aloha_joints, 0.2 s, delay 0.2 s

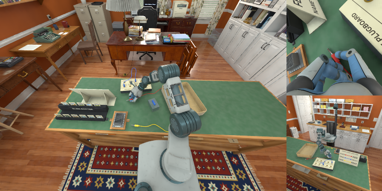R joints 13 -32 53 90 -40 26 118, 569 297 18, -13 57 -81, 18 -79 -59, 0, tips 0 21 130, 16 0 157, 0 -19 96, -18 0 157. Torso joints 580. Base. Head 1 51. Camera 16 166 751, 63 2 -77, 2 -100 0
[0.219, -0.552, 0.933, 1.573, -0.707, 0.446, 2.054, 0.00, 0.000, 0.021, 0.130, 0.016, 0.000, 0.157, 0.000, -0.019, 0.096, -0.018, 0.000, 0.157, 0.580, 0.000, 0.000, 0.000, 0.025, 0.886]

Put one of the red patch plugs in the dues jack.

[0.230, -0.449, 1.096, 1.438, -0.940, 0.440, 2.008, 0.00, 0.000, 0.026, 0.125, 0.018, 0.000, 0.157, 0.000, -0.023, 0.097, -0.019, 0.000, 0.157, 0.580, 0.000, 0.000, 0.000, 0.022, 0.886]
